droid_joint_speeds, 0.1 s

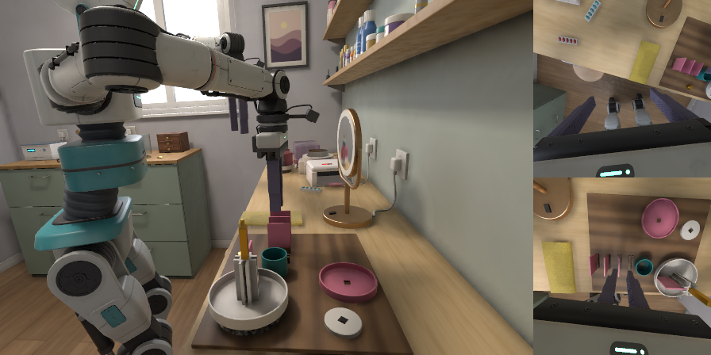R joints 97 68 -102 105 -89 84 -112, 434 -357 141, 0 0 -100, -51 -86 0, 22. L joints 124 6 -110 83 -54 81 -112, 440 -12 291, 0 0 -100, 0 -100 0, 128. Torso joints 376. Base. Camera 228 -921 361, 30 92 -25, 94 -33 -5

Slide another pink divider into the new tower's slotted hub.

[0.03, -0.12, -0.24, -0.09, 0.00, -0.20, -0.27, 0.83, 0.01, -0.01, 0.01, -0.03, 0.02, 0.03, -0.01, 0.00, -0.013, 0.000, 0.000, 0.00]
